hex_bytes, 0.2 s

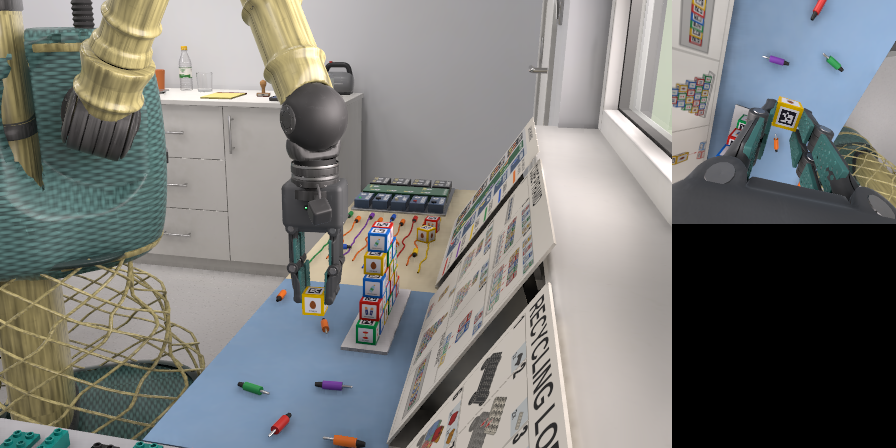R -27 352 856, 1 100 -1, -98 1 19, 29. Base. Camera 1168, 0 29 96, 100 0 0

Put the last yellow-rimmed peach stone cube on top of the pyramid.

63B73768B8067FD831D42800800800
